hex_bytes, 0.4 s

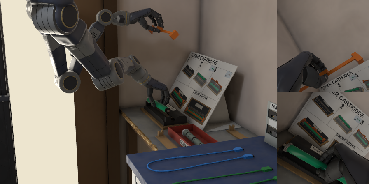R 86 483 1616, 10 99 12, 94 -13 33, 19, tips 15 28 125, 22 62 126, 4 63 125, -12 63 121, -27 59 109. L 88 151 1628, 75 64 15, -61 76 -20, 7, tips 15 -35 124, 20 -57 126, 4 -58 125, -13 -58 122, -28 -54 109. Base. Camera 557, 0 26 97, 100 1 0

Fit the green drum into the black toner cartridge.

8177EC87F800800800F43800800800800800800800800800800800800800800800800800800800800800FFF800800800800800800800800800800800800800800800800800800
